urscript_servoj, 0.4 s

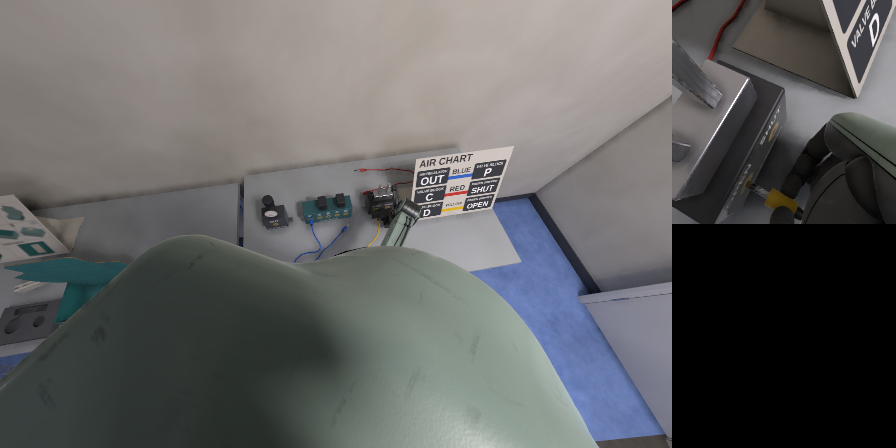R joints -6 12 77 13 -76 58, 578 154 886, -21 67 -71, 59 -49 -64, 2, tips 23 41 128, 24 69 131, 8 54 75, -14 52 67. Torso joints 842. Base. Camera 81 35 1801, 36 25 -90, 57 -82 0
servoj([-0.1059, 0.2077, 1.3413, 0.2306, -1.3344, 1.0133])
rq_move(250)
set_thumb([0.023, 0.041, 0.128])
set_index([0.024, 0.069, 0.131])
set_middle([0.008, 0.054, 0.075])
set_ring([-0.014, 0.052, 0.067])
set_torso([0.842])
set_base([0.000, 0.000, 0.0000])

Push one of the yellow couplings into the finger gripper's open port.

servoj([-0.1156, 0.2231, 1.3205, 0.2281, -1.3267, 1.0222])
rq_move(255)
set_thumb([0.025, 0.048, 0.125])
set_index([0.025, 0.062, 0.127])
set_middle([0.008, 0.054, 0.076])
set_ring([-0.014, 0.053, 0.067])
set_base([0.000, 0.000, 0.0004])
